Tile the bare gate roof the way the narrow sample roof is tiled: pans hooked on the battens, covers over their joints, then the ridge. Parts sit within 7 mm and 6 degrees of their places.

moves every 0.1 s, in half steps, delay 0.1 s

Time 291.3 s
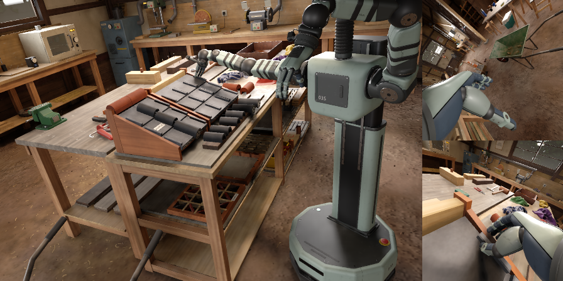C527 R460633736454586520526491596026t513521604i517557605m503561606r490558602e536612661 L544581465500600500578499563081t513510603i518411604m503411605r489410602e629542488

R502500498500500500500m500493498
hold
hold
R502496496m501492498 L502496498
R502486496e498492498 L502486498e498486502
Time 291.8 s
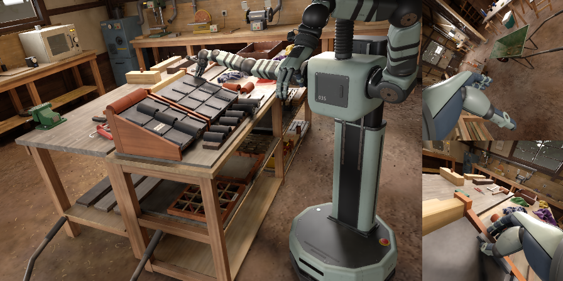C527 R460633736454586520525491596025t513521604i517557605m503560606r490558602e535612661 L544581466500600500578500563081t513510603i518411604m503411605r489410602e629542488

R502472496e498478498 L504474500e500472500
R502456496m500494498e498460498 L504460500e500460502
R506448498m500502500e498452498 L506450498e496456506
R506442500m500505501e496448498 L506444500e494454508
R506450500e496452498 L504450502e496456506
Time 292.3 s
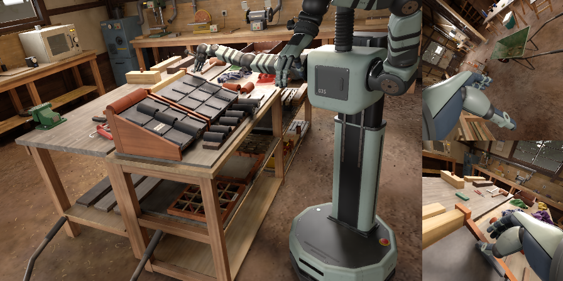C527 R460623736454586520525491596022t513521604i517557605m504554604r490558602e535605660 L544571465500600501578499563081t513510603i518411604m503411605r489410602e629534488

R504458500e498456498 L502458500e496458502
R504458498e498456498 L502460498e496458500
R504456498e498456498 L504460498e496458500
R504456498e498456498 L504458500e498458500
R504456500e498454498 L504456500e496458502
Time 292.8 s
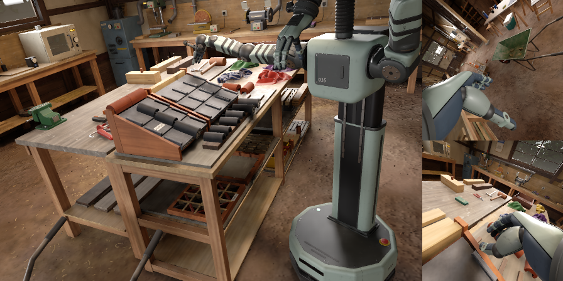C527 R460611736454586520525491596024t513521604i517557605m504557605r490558602e535593660 L544559465500600500578499563081t513510603i518411604m503411605r489410602e629523489

R504456500e498454498 L504456500e496458502
R504454498e498454498 L504456500e496458502
R504454498e498454500 L504456500e496458502
R504460498e498458500 L504460498e498458500
R504468498e500462500 L504470498e500460494
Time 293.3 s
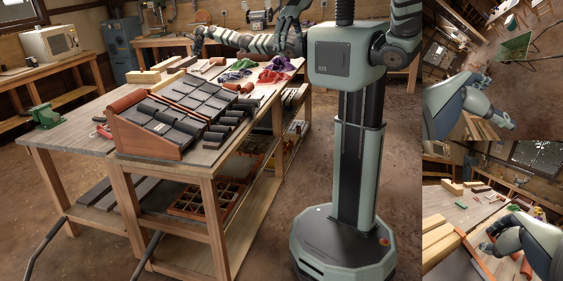C527 R460600736454586520525491596024t513521604i517557605m504557605r490558602e535582660 L544548465500600500578499563081t513510603i518411604m503411605r489410602e629511489

R506482500e500474500 L504484500e498474496
hold
hold
R502496498
hold
